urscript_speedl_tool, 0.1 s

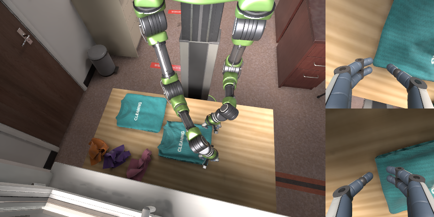R 139 1153 227, 0 100 0, -93 0 37, 29, tips 0 -24 145, 12 23 147, -12 23 147. L 179 1154 424, 0 100 0, -100 0 -3, 31, tips 0 24 145, 12 -23 147, -12 -24 146. Base. Camera 2022, -10 89 44, 99 11 0

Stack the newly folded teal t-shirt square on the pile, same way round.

speedl(in_tool([-0.004, 0.001, 0.084, -0.01, 0.00, -0.11]), a=5) # right
rq_move(212) # right
set_thumb([0.000, 0.048, -0.012]) # right
set_index([0.000, -0.036, -0.012]) # right
set_middle([0.000, -0.040, -0.011]) # right
speedl(in_tool([-0.001, 0.000, 0.084, -0.01, -0.01, 0.16]), a=5) # left
rq_move(209) # left
set_thumb([0.000, 0.076, 0.028]) # left
set_index([0.000, -0.056, 0.020]) # left
set_middle([0.000, -0.058, 0.020]) # left
set_base([0.000, 0.000, 0.00])
